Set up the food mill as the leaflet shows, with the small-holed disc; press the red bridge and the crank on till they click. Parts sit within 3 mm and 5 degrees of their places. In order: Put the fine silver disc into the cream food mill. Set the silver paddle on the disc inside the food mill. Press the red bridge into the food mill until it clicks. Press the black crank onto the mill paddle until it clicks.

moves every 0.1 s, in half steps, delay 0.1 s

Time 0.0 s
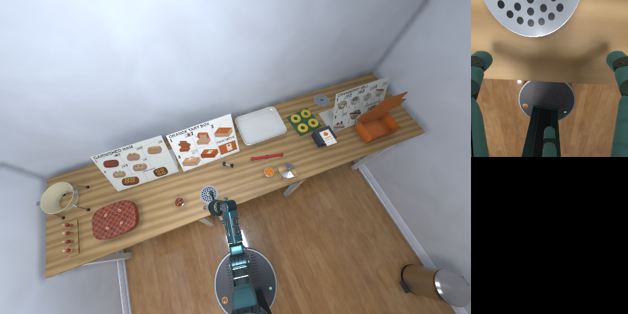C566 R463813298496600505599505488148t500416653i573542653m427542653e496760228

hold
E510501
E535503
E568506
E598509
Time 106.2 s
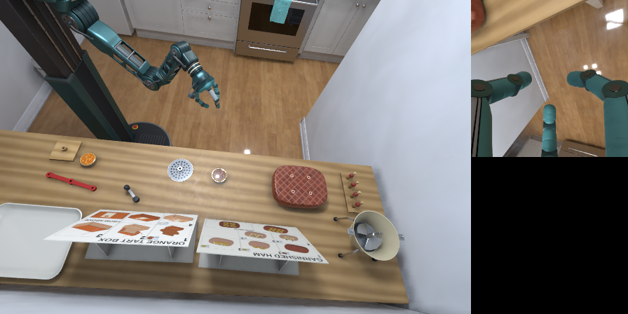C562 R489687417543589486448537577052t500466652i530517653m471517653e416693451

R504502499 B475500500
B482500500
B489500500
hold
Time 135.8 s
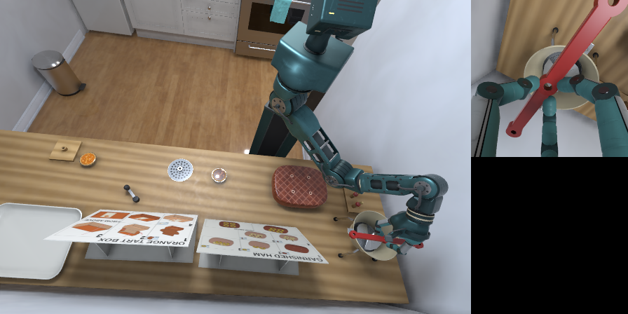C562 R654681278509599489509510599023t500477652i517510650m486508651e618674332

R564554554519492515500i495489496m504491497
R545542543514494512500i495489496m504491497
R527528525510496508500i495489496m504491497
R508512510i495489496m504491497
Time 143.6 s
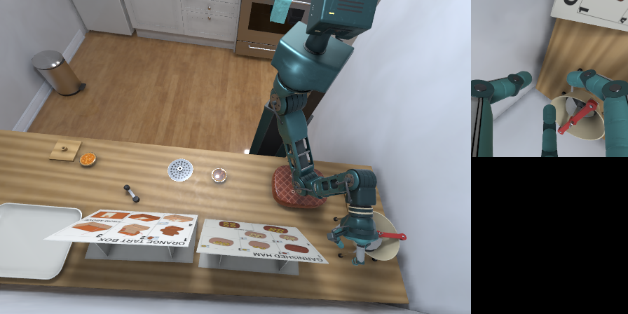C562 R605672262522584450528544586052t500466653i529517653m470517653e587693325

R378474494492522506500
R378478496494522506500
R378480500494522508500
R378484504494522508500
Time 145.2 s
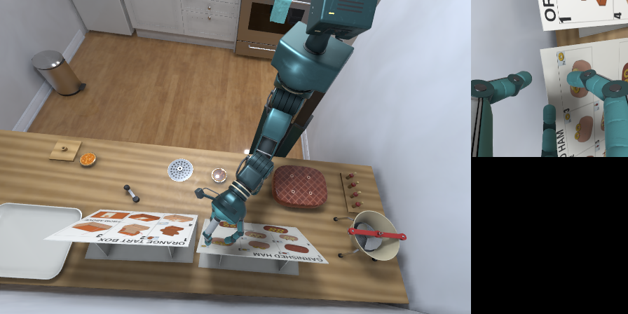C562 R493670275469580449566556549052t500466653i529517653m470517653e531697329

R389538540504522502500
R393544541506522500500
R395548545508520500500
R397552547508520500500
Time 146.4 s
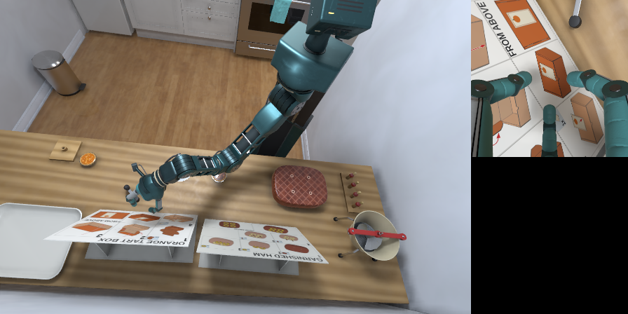C562 R431707307462590478586543527052t500466653i529517653m470517653e512702354

R434576550508510488500
R447564540506508490500
R463546529504506494500
R482524515
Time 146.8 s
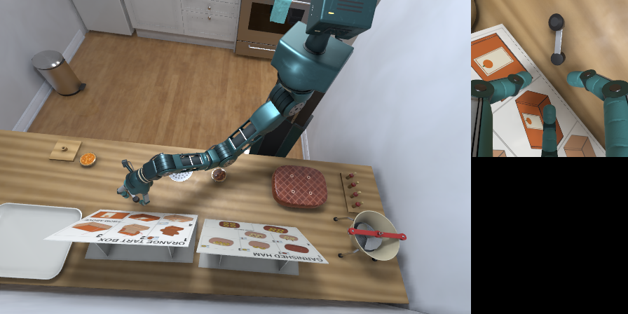C562 R418723317468594485591534523052t500466653i529517653m470517653e507700358

R496506504500500500500
hold
hold
hold
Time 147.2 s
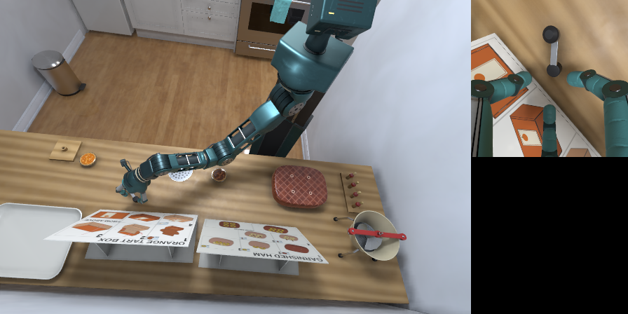C562 R417725318469594486591534522052t500466653i529517653m470517653e507700358

hold
R502498500 B501500500
R506498506 B504500500
R508500512 B507500500
R506502512 B509500500
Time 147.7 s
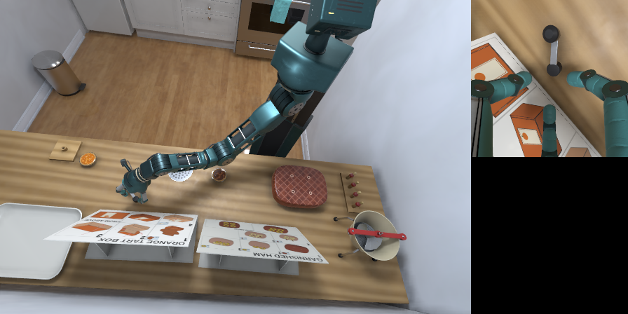C562 R417724318469594485591534522052t500466653i529517653m470517653e507701358

R506502510 B508500500
R504502508 B505500500
hold
hold
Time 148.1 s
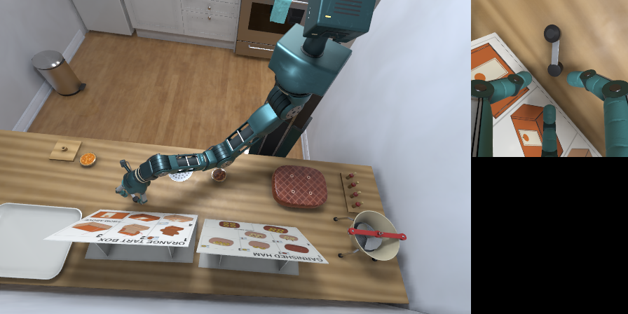C562 R417725318469594486591534522052t500466653i529517653m470517653e506702357

hold
hold
hold
R494504496504500494500t500503500i497498500m503499500
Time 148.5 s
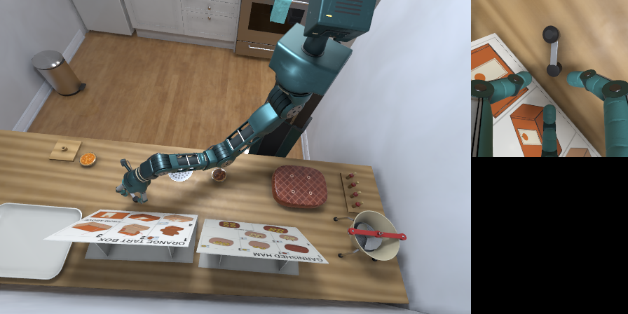C562 R417725318469594486591534522052t500466653i529517653m470517653e506702357

R490508496506500486500t500506500i495497500m504497500
R486512496509502478500
R484518495513502472500t500502499i498499499m502499499
R482524493515502469500t500509497i489493496m511493496
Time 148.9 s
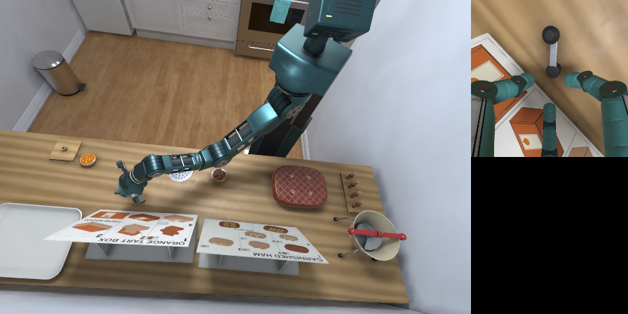C562 R415727318481598491595521523043t500471653i525515653m474515652e498692353

R484532495513502472500t500501500i499499500m502499500
R490542496509502482500t500506499i493496498m507496498
R496548498506500490500t500497502i504503502m496502502
R500544500502500496500t500497501
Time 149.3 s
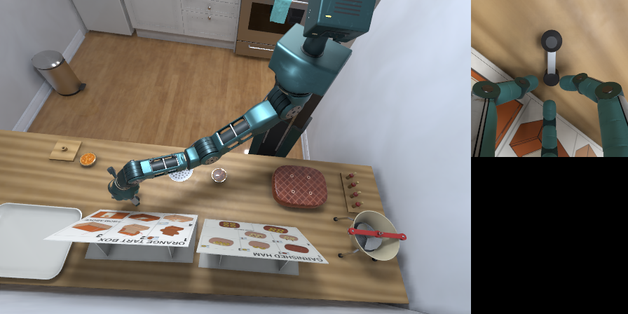C562 R412735317499600500597501523030t500476651i520511651m480512651e489678349

R500534500t500500501i501500502m499501502
R502526500t500505500i497498501m503498501
R500514500
R500508500t500505500i495497500m505497500
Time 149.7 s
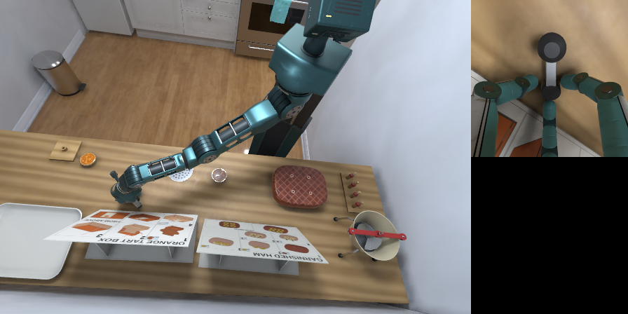C562 R413742317500600500597500523031t500477653i521512653m479512653e489677349

R500502500t500505500i495497500m505497500
Rt500505500i495497500m505497500
Rt500501500i499499500m503498500
Rt500514493i481489489m518490489
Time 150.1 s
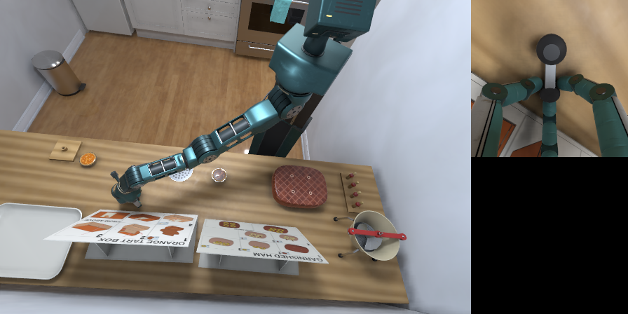C562 R412742317500600500597500523023t500481653i518510654m483510654e489677349

Rt500527483i466480473m533481474
Rt500536474i457475458m542476459
Ri458476459m541477461
R500496500t500534476i459476461
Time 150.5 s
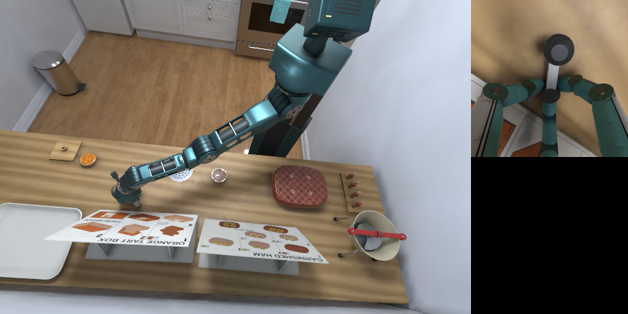C562 R412742317500600500597500523018t500483651i516509652m485509651e489677349

R500472500m540477462
R502444498
R508418496496496506500
R514402492494494512500
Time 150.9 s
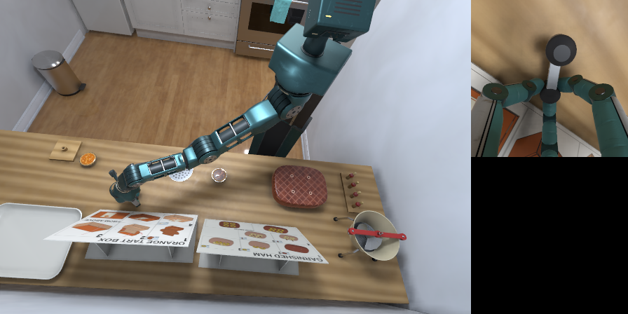C562 R413734316499600500597501523018t500483651i516509652m485509651e491680349

R522404487491496520500
R527410483487496528500
R535416479483494535500
R541420473479494539500
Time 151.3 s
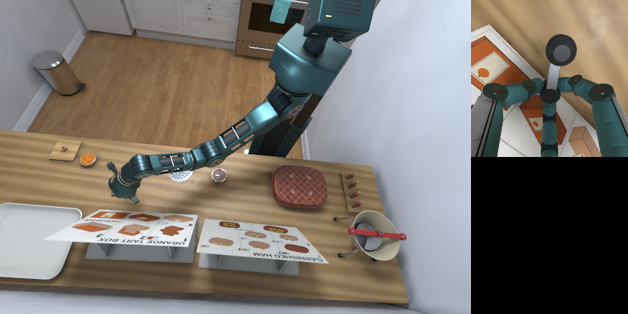C562 R417714313481598491594521526018t500483651i516509652m485509651e499692350

R551422466479494537500
R563420458479492531500
R574422452481490525500
R584428449483490519500
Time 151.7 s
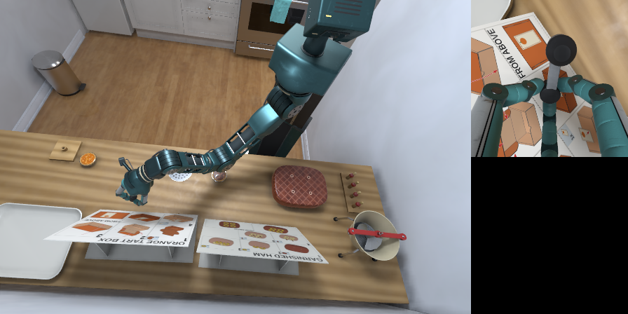C562 R429696305458587474584548525018t500483651i516509652m485509651e509701349

R592434447482488515500
R596442445482488513500
R602450447484488509500
R606456448484486507500
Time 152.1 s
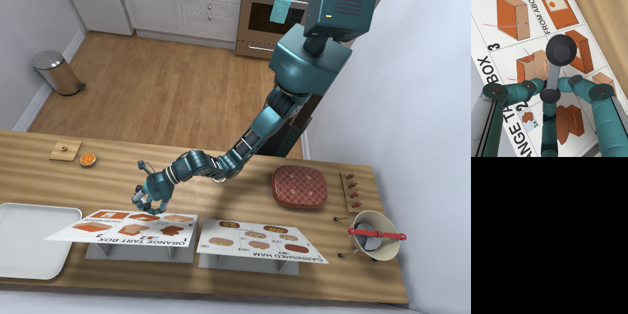C562 R449682292451577460575561525018t500483651i516509652m485509651e518704343

R608462450484484503500
R611468454486484500500
R615472456488484498500
R617476458488484496500
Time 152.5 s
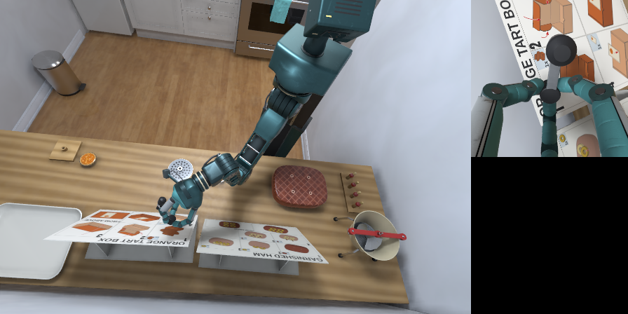C562 R473674281454570446571566526018t500483651i516509652m485509651e529706337

R617482462490482494500
R619486466492482492500
R621490470494482488500
R621494472494482488500
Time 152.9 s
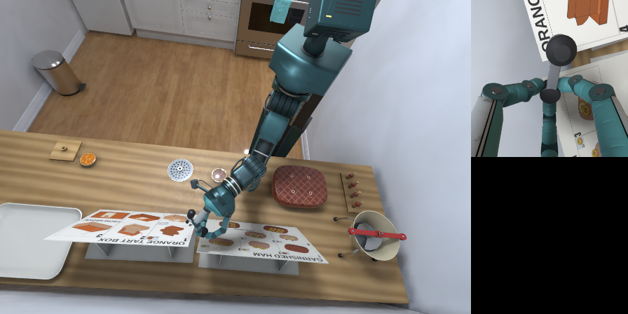C562 R500670273465568435570565530018t500483651i516509652m485509651e541706332

R621496474494482488500
R623500478496482488500
R623504482498480486500
R624506484500480486500
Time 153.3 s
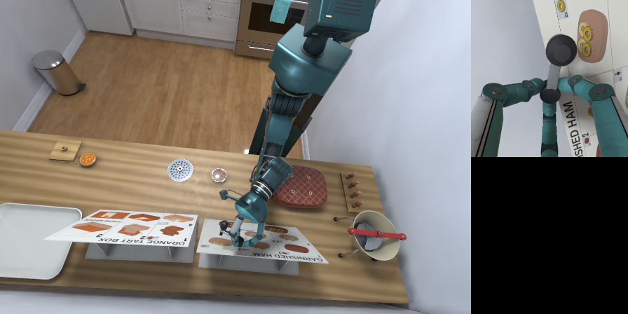C562 R528670267480567429571560537018t500483651i516509652m485509651e554706329

R622508486502482486500
R622510490504482486500
R624512492506482486500
R624514494508482486500
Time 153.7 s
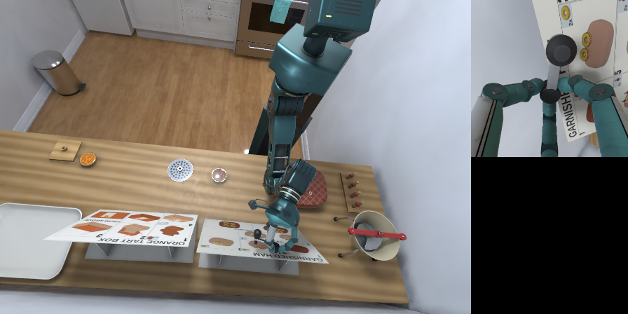C562 R555672265498569428571552547018t500483651i516509652m485509651e569705329

R624518498512482488500
R622518500514482490500
R622518504516484489500
R622520506518484491500
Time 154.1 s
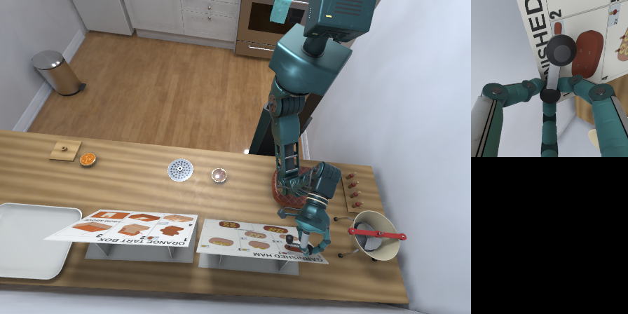C562 R583676264513575435568541561018t500483651i516509652m485509651e582702330

R620522508522486495500
R620520512524486497500
R619520516526486499500
R619522518528488503500
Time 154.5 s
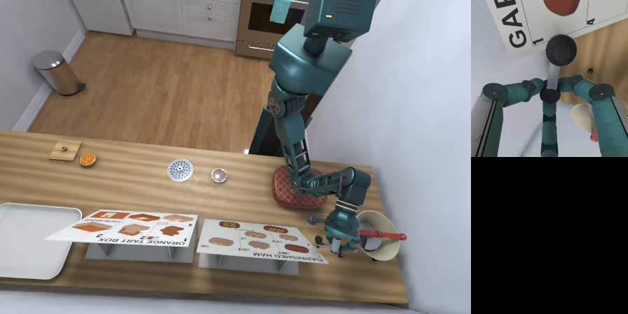C562 R610681267522584450563527573018t500483651i516509652m485509651e595696330

R617522520528490507500
R617520522528490509500
R613520526530490511500
R611520528533492515500
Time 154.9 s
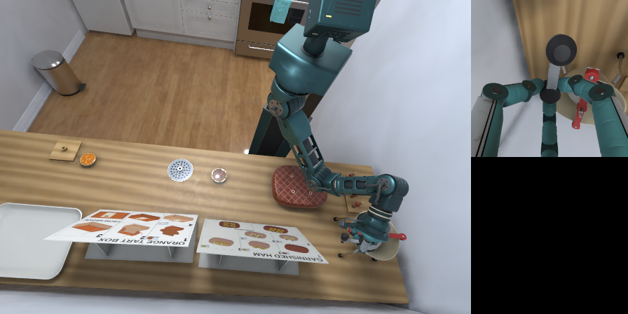C562 R636686272519594472555513582018t500483651i516509652m485509651e609685331

R605520529531494519500
R595518529527494519500m541478462
R579516527523496517500
R559512522519496515500m541478462
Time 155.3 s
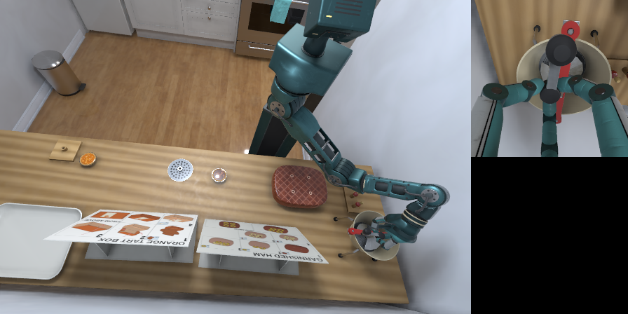C562 R658691279506600494550502586018t500483651i516509652m485509651e622668332

R539506515512498510500m541478462
R516502505504500504500m541478462
Rm541478462
Rm541478462
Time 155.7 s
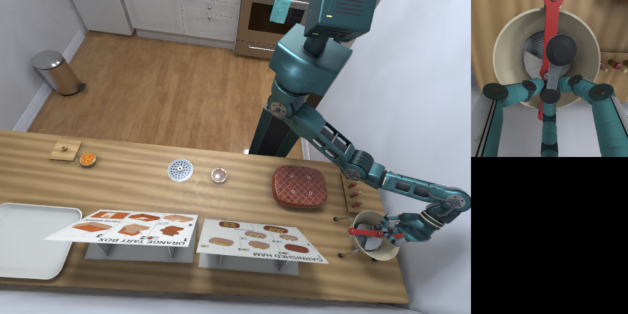C562 R665692281499600502550499587018t500483651i516509652m485509651e625659332

Rm541478462
Rm541478462
R498502500m541478462
R498510498500500502500m541478462
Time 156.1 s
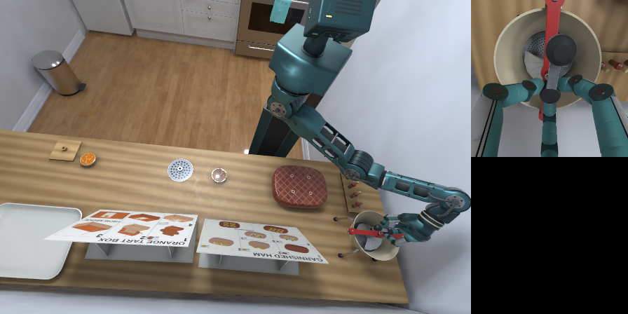C562 R665692281500600501550499587018t500483651i516509652m485509651e625660332

R498518496m541478462
R498520498500500502500m541478462
R498520500m541478462
R500518500m541478462
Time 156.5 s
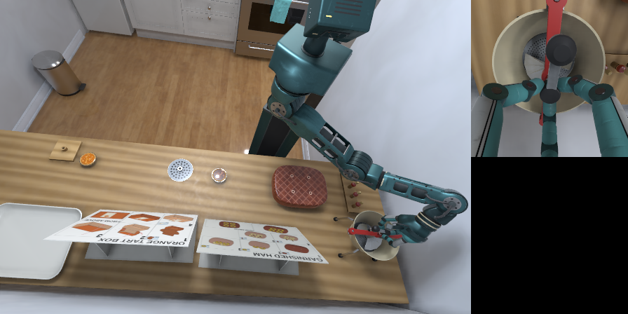C562 R664696281498600502550500587018t500483651i516509652m485509651e624662333

R500518500m541478462
R498512500m541478462
Rm541478462
Rm541478462
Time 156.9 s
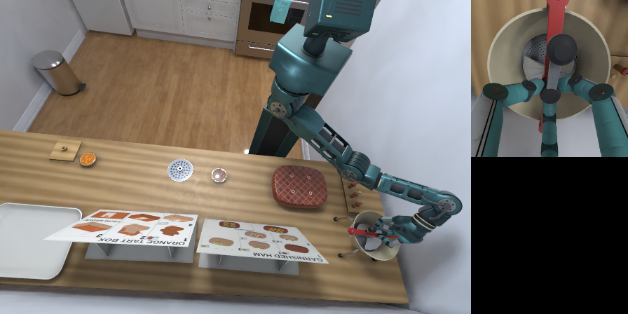C562 R664699281498600501550500587018t500483651i516509652m485509651e624663333

R500502500m541478462
Rm541478462
R500508500m541478462
R500516500m541478462
R500522500m541478462
R500530500m541479462
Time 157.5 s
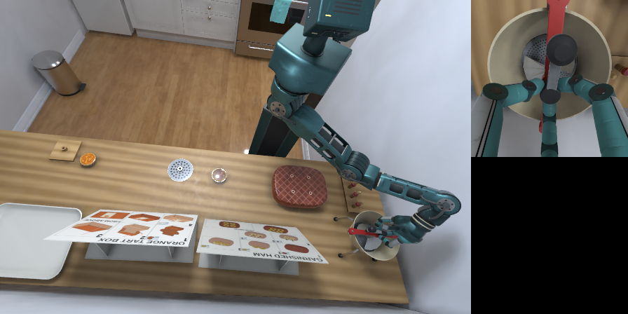C562 R664699281499600501550500587018t500484651i516509651m485509651e624663333

R500534500m541479462
R500538500
R502540500
hold
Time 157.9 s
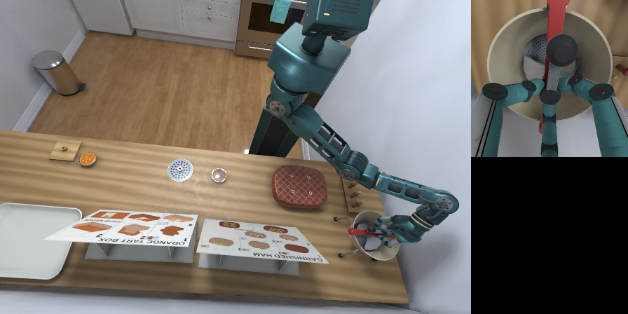C562 R664700281499600500550501587018t500484651i516509651m485509651e624664333

R500526500
R500510500
R502502498
R500496498
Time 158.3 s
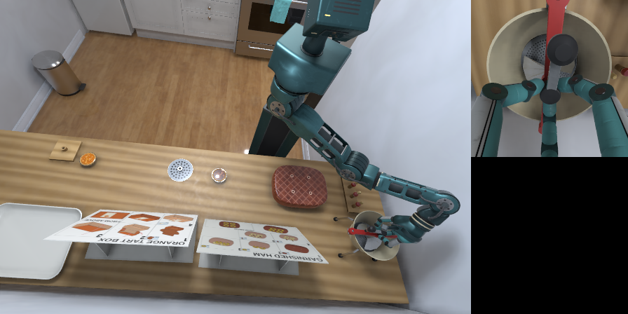C562 R664699281498600501550500587018t500484651i516509651m485509651e624663333

R500494500
R498492502
R500490502
hold
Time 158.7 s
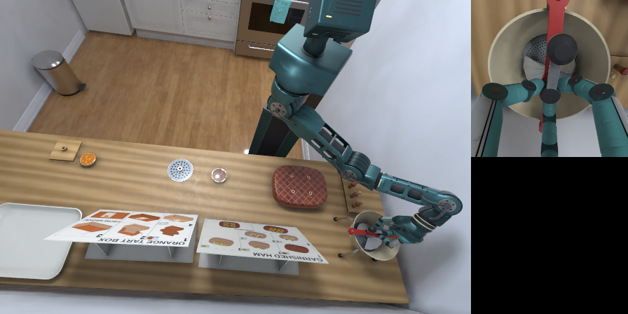C562 R664698281498600501550500587018t500483651i516509651m485509651e624663333

R500498500
hold
hold
R498502500
R498506500t500528482i465479471m534480472
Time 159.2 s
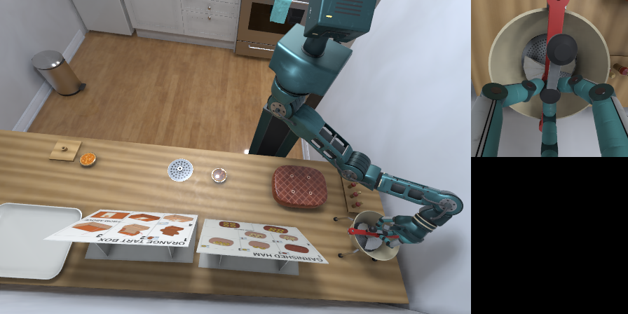C562 R664698281498600501550500587018t500483651i516509651m485509651e624663333

R500506500t500511495i484491492m515491492
Rt500499500i500500501m500500501
Rt500499500i501500500m499500500
Rt500499499i501501499m499500499
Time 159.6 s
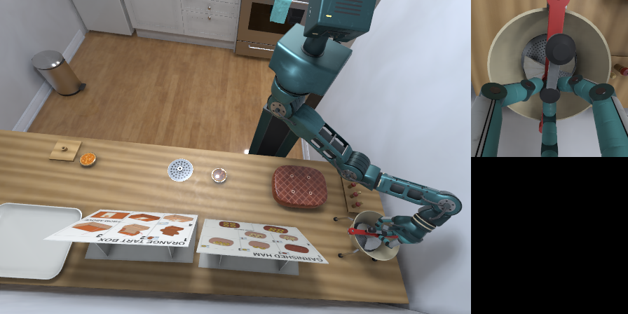C562 R664699281498600501550500587023t500481652i517510653m483510652e624663333

Rt500499499i501501499m499501499
hold
Rt500499500
R500498502t500498500i502501500m498501500
R500486502t500491501i508504500m492505501
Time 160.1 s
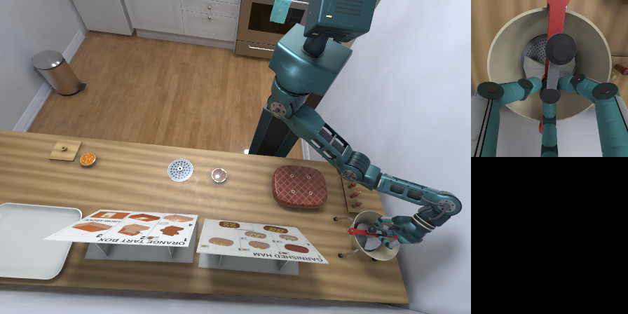C562 R664699281498600502550500587026t500479651i519511652m482510651e624663333

R500468500t500485501i513507500m487508501
R498452500494500494500t500481502i516509501m484509501
R496446502488500486500t500481501i517510501m483510501
R494444506479500477500t500482500i516509500m483510500
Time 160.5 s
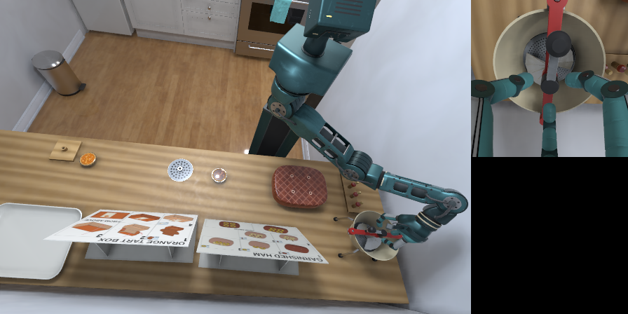C562 R664691281501600498550501587059t500462653i532519653m468518653e624663333

R492444508473498471500m488507500
R488448512471500469500
R486452514471500469500
R484458515475500475500
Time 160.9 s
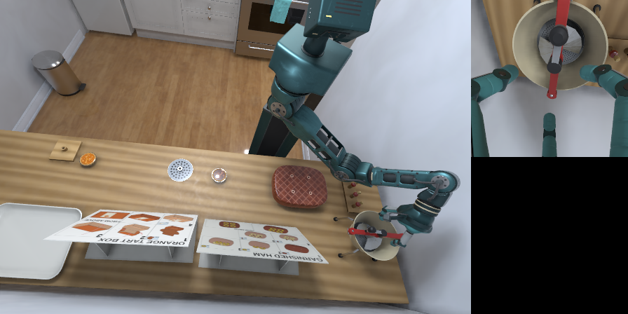C562 R663679282523595478550507586089t500447652i545526652m454526653e621675337

R484464515481500481500
R490478508
R496492502498500498500
hold
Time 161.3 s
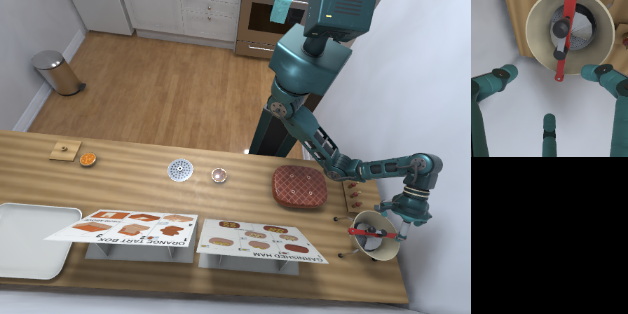C562 R660673284534588468551511585089t500447652i545526652m454527653e620679339

hold
hold
hold
hold
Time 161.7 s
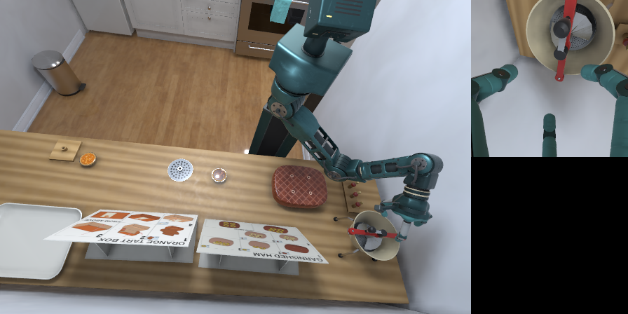C562 R660673284534588468551511585089t500447652i545526652m454527653e620679339

hold
hold
hold
hold
